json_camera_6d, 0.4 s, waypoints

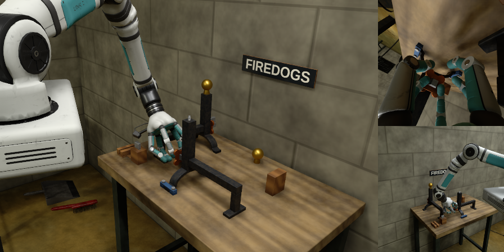R -50 95 1109, 40 90 -16, 88 -33 34, 52, tips 0 -34 146, 33 -11 146, 20 27 146, -20 27 146, -32 -11 146. Base. Camera 582, 3 -92 -38
{"arm": {"position": [-0.050, 0.095, 1.109], "rotation": [-0.254, 0.270, 0.929, 0.882, -0.328, 0.337], "gripper": 0.052, "thumb": [0.000, -0.034, 0.146], "index": [0.033, -0.011, 0.146], "middle": [0.020, 0.027, 0.146], "ring": [-0.020, 0.027, 0.146], "little": [-0.032, -0.011, 0.146]}, "base": [0.000, 0.000, 0.000]}

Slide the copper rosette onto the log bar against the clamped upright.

{"arm": {"position": [-0.041, 0.102, 1.099], "rotation": [-0.257, 0.272, 0.928, 0.881, -0.329, 0.340], "gripper": 0.052, "thumb": [0.000, -0.034, 0.146], "index": [0.032, -0.010, 0.146], "middle": [0.020, 0.027, 0.146], "ring": [-0.020, 0.027, 0.146], "little": [-0.032, -0.011, 0.146]}, "base": [0.000, 0.000, 0.000]}
